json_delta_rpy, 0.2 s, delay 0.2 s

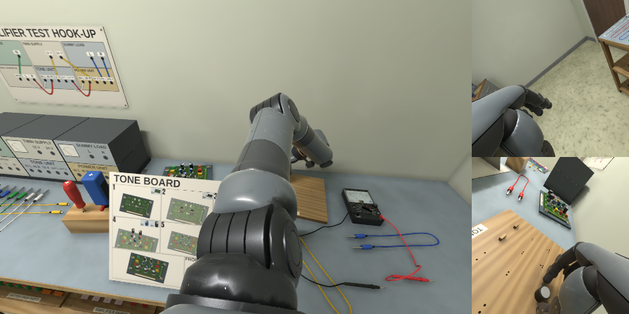R -32 -758 34, 4 0 -100, 98 -21 4, 16, tips 17 24 123, 25 69 125, 6 44 75, -13 40 67. L 556 241 384, 0 0 -100, -100 0 0, 96, tips 17 13 122, 29 -106 123, 6 -107 125, -18 -107 121. Base. Head -83 35. Camera 61 -88 607, 10 -81 -58, -99 -12 0

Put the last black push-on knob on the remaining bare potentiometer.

{"right": {"grip": 0.13, "thumb": {"thumb_x": -0.1, "thumb_y": 3.0, "thumb_z": 1.0}, "index": {"index_x": -1.1, "index_y": -5.0, "index_z": 0.0}}}
